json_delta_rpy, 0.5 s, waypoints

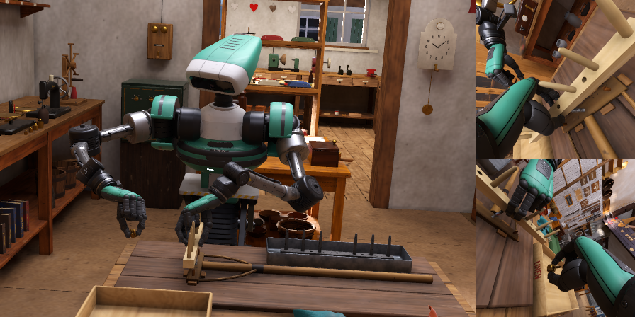R 661 -176 152, 52 24 -82, 21 89 39, 5, tips 14 32 124, 16 61 125, 7 44 67, -10 41 59, -22 41 54. L 571 -27 103, 41 0 -91, -3 100 -1, 22, tips 15 -28 124, 24 -65 125, 5 -65 125, -10 -42 56, -22 -41 51. Base. Camera 2166 142 689, -98 -4 -21, -5 100 5

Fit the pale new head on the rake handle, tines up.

{"right": {"position": {"x": -0.2, "y": -0.5, "z": 0.2}, "grip": 0.00, "thumb": {"thumb_x": 0.1, "thumb_y": 4.6, "thumb_z": -1.1}, "index": {"index_x": 0.3, "index_y": -3.4, "index_z": -0.5}, "middle": {"middle_x": -0.1, "middle_y": 0.0, "middle_z": 0.1}, "ring": {"ring_x": -0.2, "ring_y": 0.2, "ring_z": -0.2}, "little": {"little_x": 0.5, "little_y": -0.1, "little_z": 0.2}}, "left": {"position": {"x": 1.9, "y": 6.5, "z": -6.4}, "rotation": {"roll": 0.0, "pitch": 0.1, "yaw": -0.3}, "grip": 0.07, "thumb": {"thumb_x": 3.8, "thumb_y": -31.9, "thumb_z": -13.4}, "index": {"index_x": -2.8, "index_y": 17.9, "index_z": -6.2}, "middle": {"middle_x": -0.2, "middle_y": 15.3, "middle_z": -6.6}, "ring": {"ring_x": -0.1, "ring_y": 0.2, "ring_z": 0.1}, "little": {"little_x": 0.6, "little_y": 0.7, "little_z": 0.4}}}
